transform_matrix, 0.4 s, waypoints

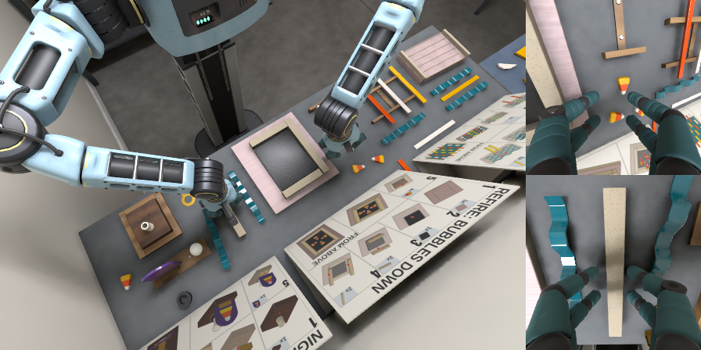R 424 -223 24, 0 0 -100, -1 -100 0, 35, tips 19 -26 131, 19 25 131, -19 26 131, -19 -26 131. L 478 144 75, 6 37 -93, 14 91 38, 35, tips 18 25 131, 19 -26 131, -19 -26 131, -19 26 131. Base. Camera 616 -210 739, -27 16 -95, 55 84 -1
right matrix: 1.000 -0.014 0.001 0.424 -0.014 -1.000 0.003 -0.223 0.001 -0.003 -1.000 0.024; gripper: 0.035; thumb: 0.019 -0.026 0.131; index: 0.019 0.025 0.131; middle: -0.019 0.026 0.131; ring: -0.019 -0.026 0.131
left matrix: -0.989 0.139 0.058 0.478 0.151 0.915 0.374 0.144 -0.001 0.379 -0.925 0.075; gripper: 0.035; thumb: 0.018 0.025 0.131; index: 0.019 -0.026 0.131; middle: -0.019 -0.026 0.131; ring: -0.019 0.026 0.131
base: 0.000 0.000 0.000

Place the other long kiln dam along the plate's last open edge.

right matrix: 1.000 -0.014 0.002 0.424 -0.014 -1.000 0.002 -0.223 0.002 -0.002 -1.000 0.025; gripper: 0.023; thumb: 0.019 -0.020 0.131; index: 0.019 0.019 0.131; middle: -0.019 0.017 0.131; ring: -0.019 -0.019 0.131
left matrix: -0.989 0.139 0.058 0.478 0.151 0.915 0.375 0.144 -0.001 0.379 -0.925 0.075; index: 0.019 -0.025 0.131
